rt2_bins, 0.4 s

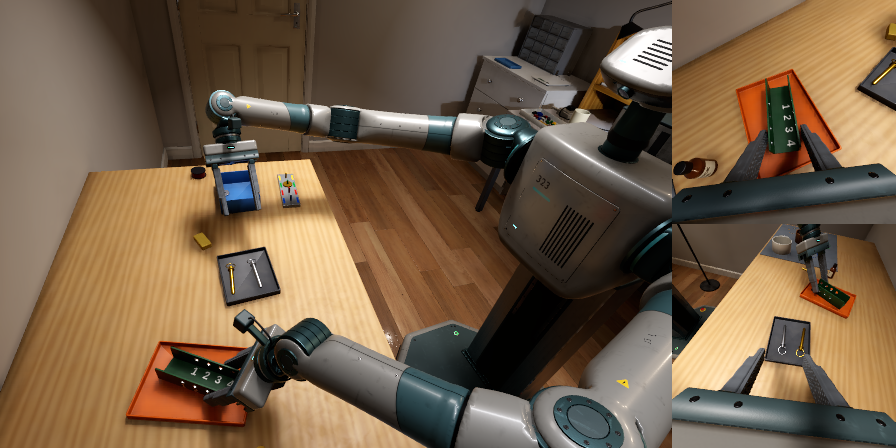R 709 -393 933, -2 67 -75, 100 2 0, 70. L 828 -10 830, 48 -38 -79, -62 -78 -1, 61. Camera 815 354 1520, -35 -68 -64, -92 37 10

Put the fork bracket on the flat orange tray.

0 128 128 128 128 128 128 116 124 131 147 128 128 128 134
